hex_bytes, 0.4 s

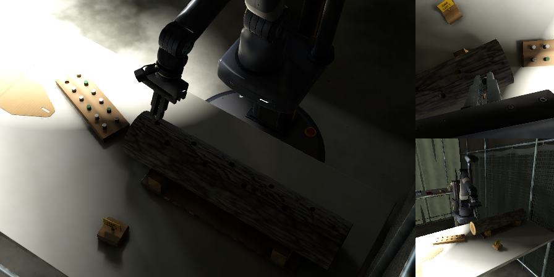R -72 1324 1010, -22 94 -27, -77 0 63, 10. Base. Camera 1519, 4 82 58, 100 -5 0

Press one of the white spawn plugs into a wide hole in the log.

7D180B8B6800800800FFF800800800
